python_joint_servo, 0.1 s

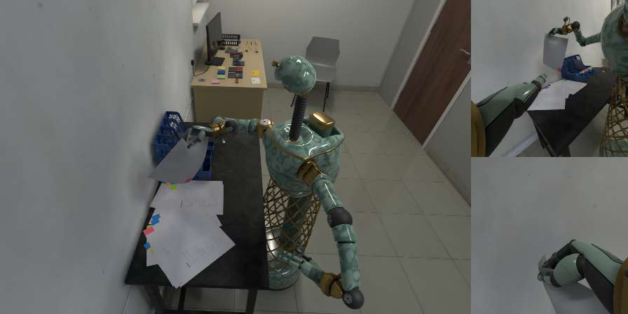R joints 84 44 126 129 18 88 -65, 480 -116 480, 81 47 -36, 59 -63 50, 0, tips 14 30 105, 18 39 104, 4 39 106. L joints 127 59 -30 47 -146 111 77, 271 393 247, -28 -56 -78, -67 69 -26, 25, tips 46 -87 62, 22 -121 81, 3 -129 86. Torso joints 650. Camera 696 653 1102, -37 -66 -66, -88 47 2
right.servo_j([1.475, 0.772, 2.194, 2.253, 0.317, 1.535, -1.138])
right.gripper.move(0.000)
right.move_thumb(0.014, 0.030, 0.105)
right.move_index(0.018, 0.039, 0.104)
right.move_middle(0.004, 0.039, 0.106)
left.servo_j([2.218, 1.036, -0.516, 0.818, -2.550, 1.941, 1.348])
left.gripper.move(0.025)
left.move_thumb(0.046, -0.087, 0.062)
left.move_index(0.022, -0.121, 0.081)
left.move_middle(0.003, -0.129, 0.086)
torso.move(0.650)

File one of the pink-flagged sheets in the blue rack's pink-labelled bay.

right.servo_j([1.599, 0.887, 2.173, 2.267, 0.447, 1.621, -1.045])
right.move_thumb(0.013, 0.041, 0.101)
right.move_index(0.017, 0.034, 0.102)
right.move_middle(0.004, 0.035, 0.104)
left.servo_j([2.207, 1.038, -0.508, 0.815, -2.549, 1.939, 1.345])
left.move_index(0.022, -0.122, 0.080)
torso.move(0.653)
